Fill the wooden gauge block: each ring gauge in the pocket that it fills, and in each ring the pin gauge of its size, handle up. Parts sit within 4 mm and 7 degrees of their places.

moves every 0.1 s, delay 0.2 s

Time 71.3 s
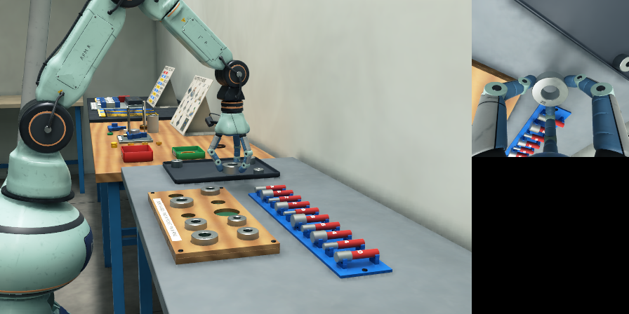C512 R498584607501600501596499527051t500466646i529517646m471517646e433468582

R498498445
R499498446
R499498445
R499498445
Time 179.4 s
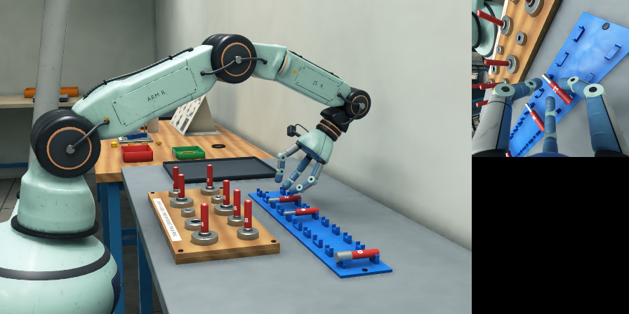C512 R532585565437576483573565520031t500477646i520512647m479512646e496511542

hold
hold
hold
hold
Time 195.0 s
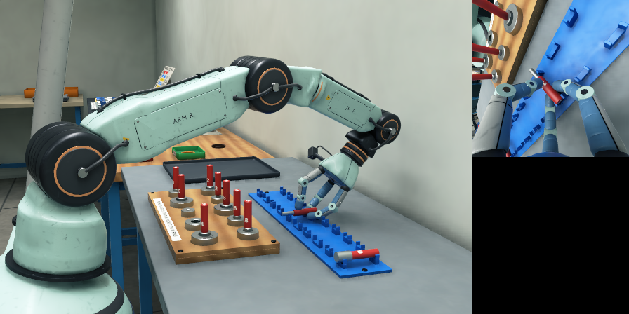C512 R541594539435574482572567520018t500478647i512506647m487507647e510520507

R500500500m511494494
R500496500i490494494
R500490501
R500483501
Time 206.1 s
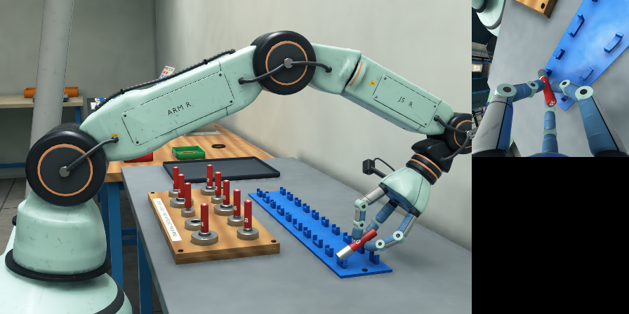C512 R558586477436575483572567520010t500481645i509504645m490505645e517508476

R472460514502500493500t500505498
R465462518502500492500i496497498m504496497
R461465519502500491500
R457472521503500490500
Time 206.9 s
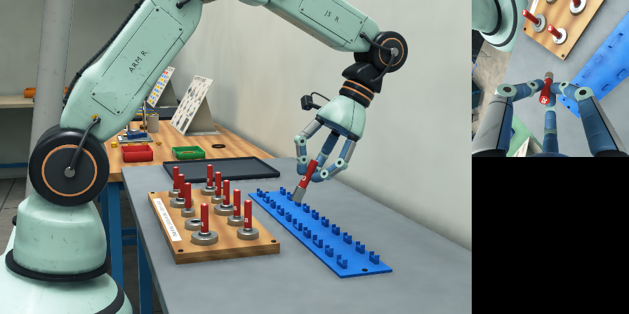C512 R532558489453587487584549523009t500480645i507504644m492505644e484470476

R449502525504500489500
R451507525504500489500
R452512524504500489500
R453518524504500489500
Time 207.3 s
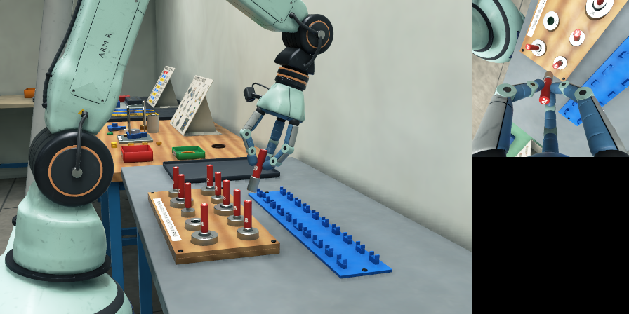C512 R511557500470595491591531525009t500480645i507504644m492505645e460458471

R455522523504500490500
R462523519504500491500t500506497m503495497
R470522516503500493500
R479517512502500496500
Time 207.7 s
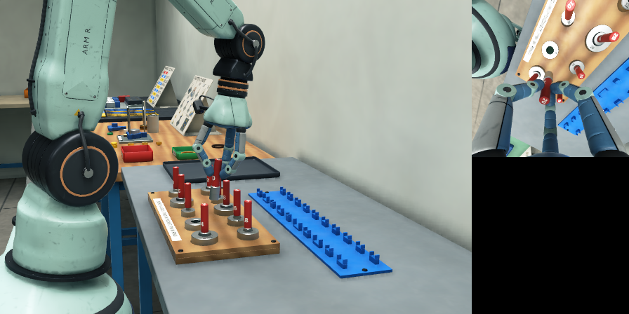C512 R490565510487599495595514527009t500480645i507504644m492505645e446455463

R487511508502500497500
R494506503
Rt500507497i498497498
R500500500
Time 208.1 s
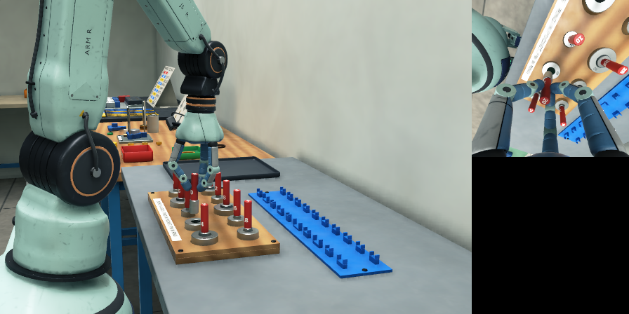C512 R480572516495600498596505527009t500480645i507504644m491505645e445455461

hold
hold
hold
hold
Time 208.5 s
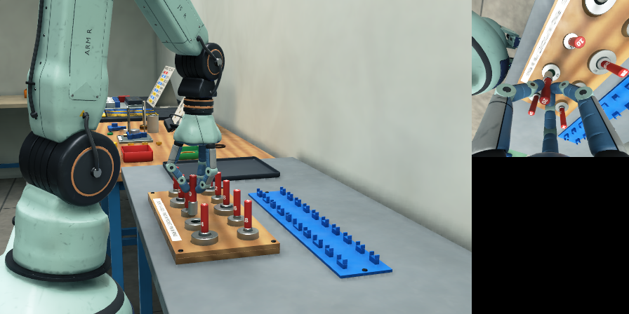C512 R480573516495600499596505527009t500480645i507504644m491505645e445455461

hold
R501503501499500499500i499497499m503494497
R502506502498500498500
R502507503498500498500
R502508502
R501508501499500499500
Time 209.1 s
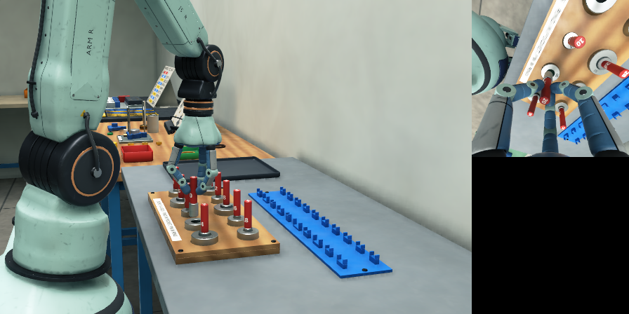C512 R480574516497600497596504527009t500480645i507504644m491504645e446455462

R500507500
R500509500
R500510500
R500509500t500508496m502494497
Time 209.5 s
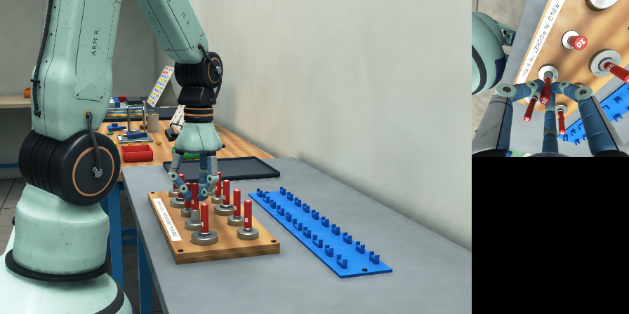C512 R481578517498600496596503527009t500480645i507504644m491504645e448455465

R500508500
hold
R500501500
hold
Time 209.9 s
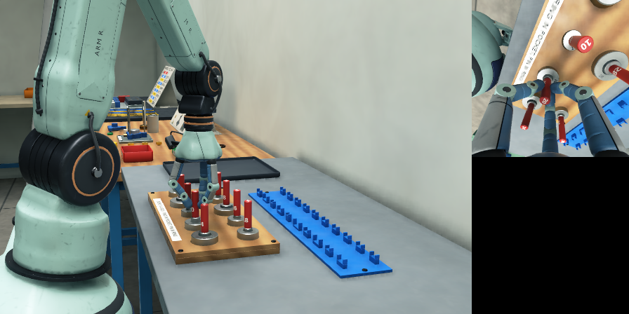C512 R481582517498600496596503527009t500481645i507504644m491504644e450456468

hold
R500501500t500506498i500498500m502495499
Rt500502499i500499500m501498499
Rt500499500i501501500m499500500
R500499500t500497500i503502500m497502500
R500494500t500496500i504502500m496502500
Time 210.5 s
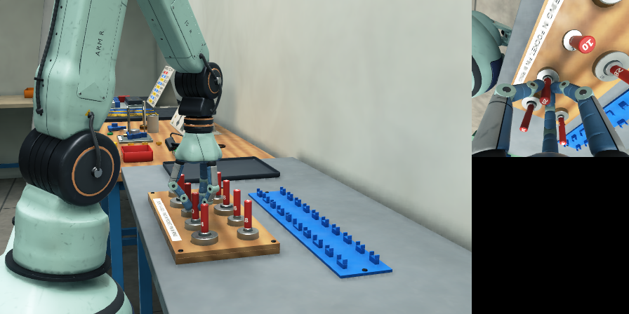C512 R481582516498600496596503527011t500480645i508504645m491505645e451456469

R500488500
R500479500i508505501m493504501
R500472500t500502501i508505501m493504501
R502468500t500501501i507505501m494504501
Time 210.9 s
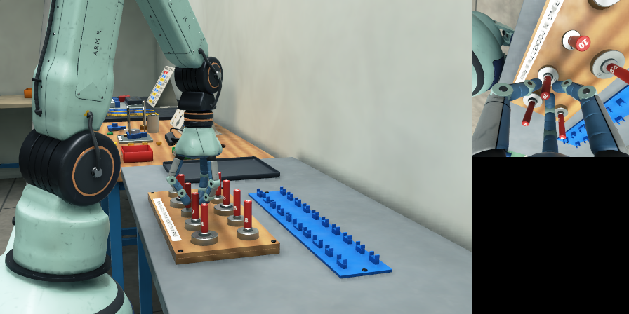C512 R481578516498600496596503527019t500476645i512506645m487507645e449456467

R506466501i504503501m496503501
R518465505t500499501
R529466508i502501501
R532470509
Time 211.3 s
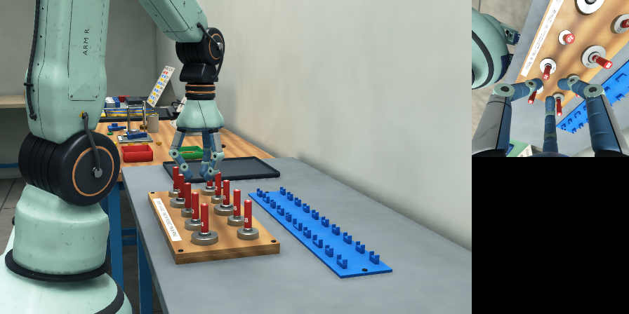C512 R483564517498600496596503527030t500477646i519511646m480511646e443455459

R528475508
R520483505
R512490503
R506495501
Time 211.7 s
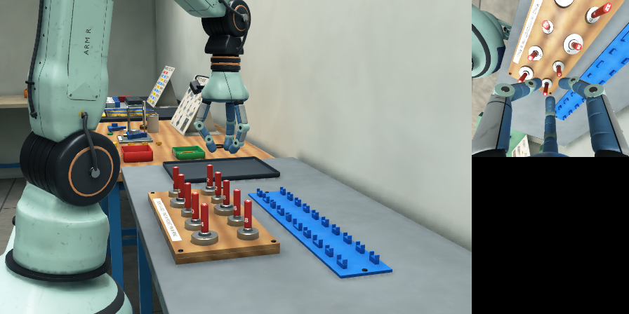C512 R495551521498600496596503527032t500476647i521512647m480512646e445455461

hold
hold
hold
hold
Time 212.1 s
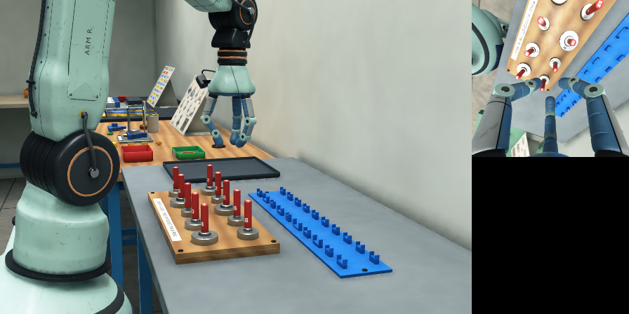C512 R498549521498600496596503527032t500476647i521512647m479512646e446455463

hold
hold
hold
hold
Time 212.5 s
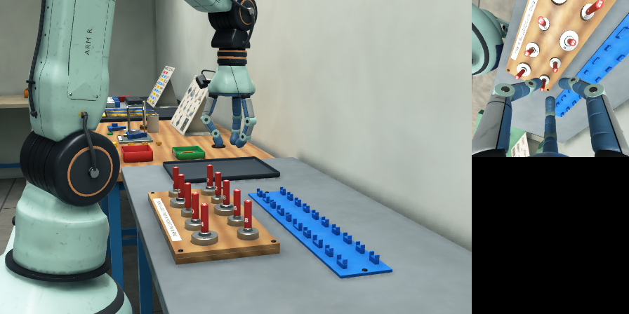C512 R498550521498600496596503527032t500476647i521512647m479512646e446455462

hold
hold
hold
hold
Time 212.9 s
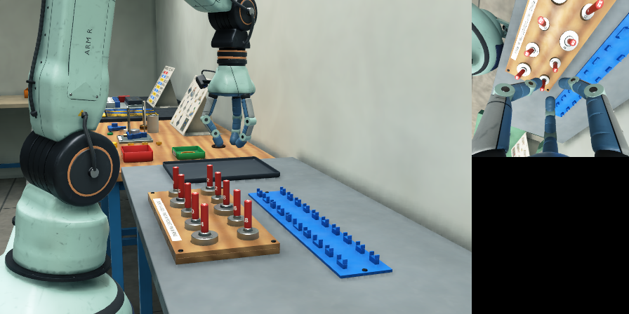C512 R498550521498600496596503527032t500476647i521512647m479512646e446455462

done
